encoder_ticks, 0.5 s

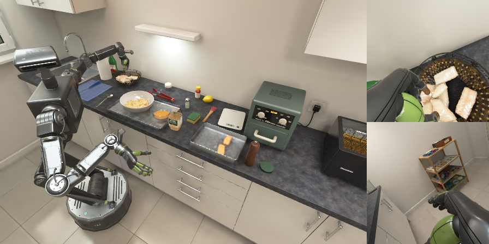R joints 9 60 -20 128 -8 -89 152, 487 -419 110, 90 -4 -43, -4 -100 0, 96, tips 15 -12 123, 21 106 124, 4 106 126, -13 107 121, -27 101 104. L joints 80 85 -66 70 64 -92 47, 375 679 139, -19 -19 -96, -36 -90 25, 22, tips 15 -21 124, 15 -72 125, 6 -43 74, -10 -40 66, -21 -39 59. Torso joints 444. Base. Camera 505 -1097 911, 18 75 -63, 98 -22 1
2153,2733,1824,3505,1955,1032,3778,96,15,-12,123,21,106,124,4,106,126,-13,107,121,-27,101,104,2961,3011,1296,2845,2771,998,2585,22,15,-21,124,15,-72,125,6,-43,74,-10,-40,66,-21,-39,59,444,0,0,2048

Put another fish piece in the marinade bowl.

2152,2734,1825,3507,1957,1031,3778,96,15,-13,123,21,106,124,4,106,125,-13,106,122,-28,104,102,2948,2909,1231,2800,2746,885,2917,23,15,-21,125,15,-73,126,6,-44,75,-10,-40,66,-21,-39,59,443,0,0,2048
